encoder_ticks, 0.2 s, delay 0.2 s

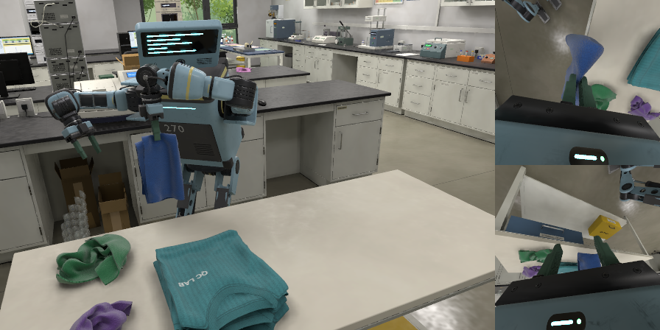R joints 116 80 -82 125 112 -70 -35, 407 -273 998, 10 51 -86, -98 20 0, 60. L joints 136 23 -84 92 109 -103 23, 478 77 1113, -1 1 -100, 76 65 0, 8. Torso joints 407. Base. Camera 1615 773 1516, -88 -29 -37, -30 95 -3
3363,2955,1119,3472,3317,1248,1649,60,3590,2306,1095,3098,3284,878,2308,8,407,0,0,2048

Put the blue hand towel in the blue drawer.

3363,2954,1119,3472,3317,1248,1650,60,3589,2305,1096,3098,3284,878,2306,5,407,-1,-6,2041
